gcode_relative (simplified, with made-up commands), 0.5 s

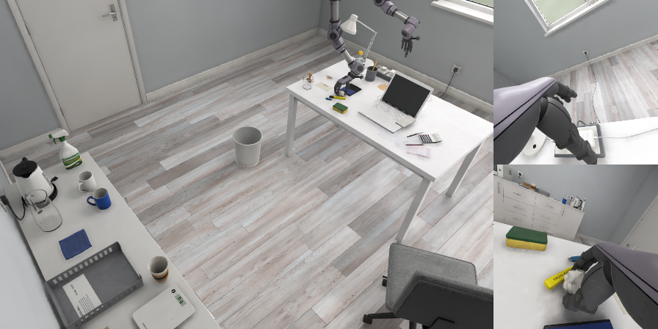R 250 -389 757, 2 -34 -94, -74 -64 21, 44, tips 15 17 124, 23 74 125, 5 79 125, -13 74 122, -34 74 109. L 609 20 981, 11 -10 -99, -7 -99 9, 96, tips 15 12 123, 26 -105 124, 5 -106 125, -16 -106 122, -40 -102 103. Base. Camera 681 -2888 2336, -32 65 -69, 90 44 0

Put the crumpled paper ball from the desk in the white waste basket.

T1 G91 G1 X3.1 Y0.7 Z66.3 A0.8 B-0.3 C1.5 S25.9
T1 M100 (thumb) -0.1 2.2 -0.4
T1 M100 (index) 0.2 -4.9 -0.2
T1 M100 (middle) 0.0 -5.3 -0.7
T1 M100 (ring) -0.1 -0.9 -0.9
T1 M100 (little) 0.6 -3.9 0.0
